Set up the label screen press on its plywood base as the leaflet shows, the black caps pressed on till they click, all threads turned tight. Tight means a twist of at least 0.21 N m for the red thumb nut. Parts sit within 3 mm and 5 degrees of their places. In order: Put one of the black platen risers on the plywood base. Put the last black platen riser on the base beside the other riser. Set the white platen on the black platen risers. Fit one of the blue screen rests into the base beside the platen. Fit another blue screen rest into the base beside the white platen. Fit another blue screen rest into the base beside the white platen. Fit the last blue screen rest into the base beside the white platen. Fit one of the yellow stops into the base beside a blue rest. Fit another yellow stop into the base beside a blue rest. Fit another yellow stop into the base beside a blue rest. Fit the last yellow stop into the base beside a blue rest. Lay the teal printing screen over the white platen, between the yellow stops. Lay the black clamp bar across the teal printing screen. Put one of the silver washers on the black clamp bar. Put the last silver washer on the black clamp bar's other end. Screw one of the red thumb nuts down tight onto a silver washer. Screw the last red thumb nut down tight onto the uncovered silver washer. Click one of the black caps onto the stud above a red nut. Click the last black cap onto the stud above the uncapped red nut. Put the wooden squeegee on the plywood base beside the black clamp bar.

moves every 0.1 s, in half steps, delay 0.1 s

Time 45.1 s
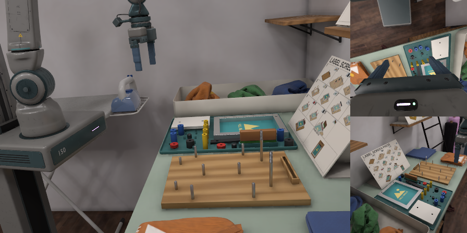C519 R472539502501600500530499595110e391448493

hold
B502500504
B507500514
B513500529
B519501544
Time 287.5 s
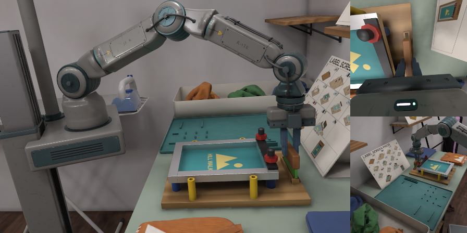C519 R568597431500600495600499490017e499504477

R498498511
R499502510
R501506508
R502508504
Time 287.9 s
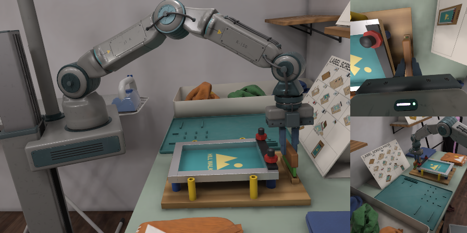C519 R568597433501600494599499490017e499503479

R502510501
R500512500
R500512500504500498500
R500510497508500499500
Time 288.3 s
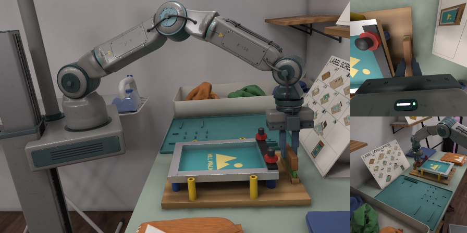C519 R568599433500600495600499490017e500504479

R500508497511500499500
R500506497508500499500
hold
hold
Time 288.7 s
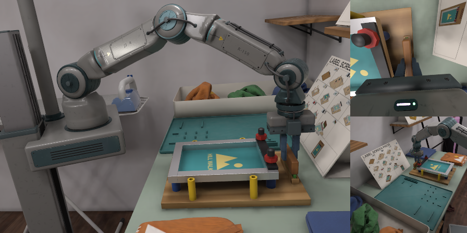C519 R568601432501600501600499490017e499506475

R500502500500500500515
hold
hold
hold
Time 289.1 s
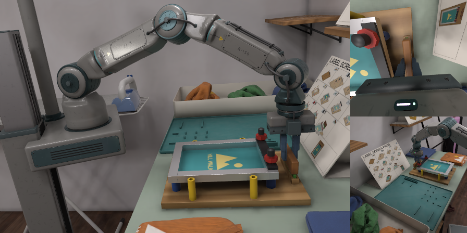C519 R568601432501600500600499490017e500506475

hold
hold
R500496500
R500478500
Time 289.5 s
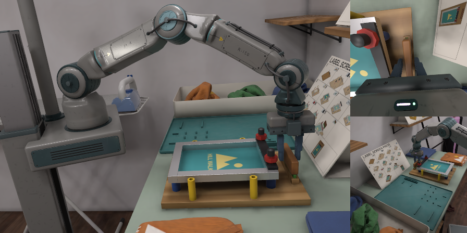C519 R568601432501600501600499490032e500507475

R498456499
R498436499
R500424500
R500422500
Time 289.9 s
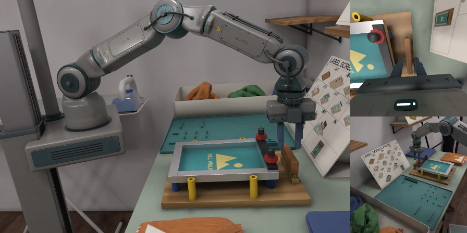C519 R568590432501600501600499490032e498502475

R500430500
R500454500
R500478500
hold
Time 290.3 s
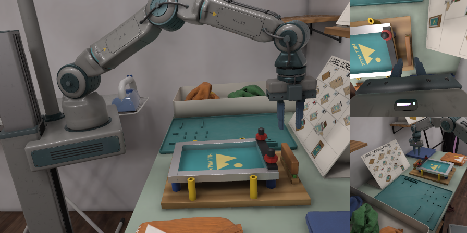C519 R568578432501600501600499490032e495497476

hold
hold
hold
hold
